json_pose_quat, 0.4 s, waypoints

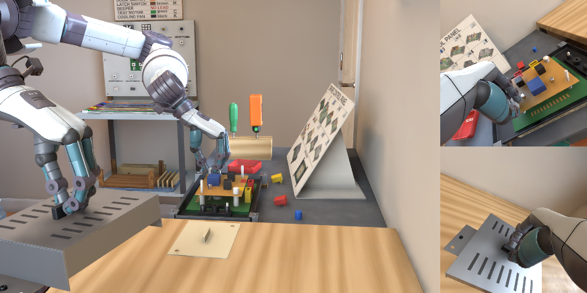R 580 -578 203, 7 -1 -100, 94 -34 7, 4, tips 21 48 153, 33 72 154, 9 73 154. L 657 109 43, 4 0 -100, -100 0 -4, 3, tips 21 -44 153, 34 -69 154, 8 -65 153. Base. Camera 910 -1203 448, -16 95 -25, 99 16 -2
{"right": {"position": [0.580, -0.578, 0.203], "rotation": [0.022, 0.819, 0.573, 0.025], "gripper": 0.004, "thumb": [0.021, 0.048, 0.153], "index": [0.033, 0.072, 0.154], "middle": [0.009, 0.073, 0.154]}, "left": {"position": [0.657, 0.109, 0.043], "rotation": [0.013, -0.709, 0.705, -0.015], "gripper": 0.003, "thumb": [0.021, -0.044, 0.153], "index": [0.034, -0.069, 0.154], "middle": [0.008, -0.065, 0.153]}, "base": [0.000, 0.000, 0.000]}

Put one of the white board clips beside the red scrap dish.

{"right": {"gripper": 0.000, "thumb": [0.025, 0.077, 0.141], "index": [0.030, 0.054, 0.147], "middle": [0.008, 0.061, 0.149]}, "left": {"position": [0.657, 0.111, 0.054], "gripper": 0.000, "thumb": [0.024, -0.062, 0.146], "index": [0.031, -0.057, 0.150], "middle": [0.008, -0.058, 0.150]}}
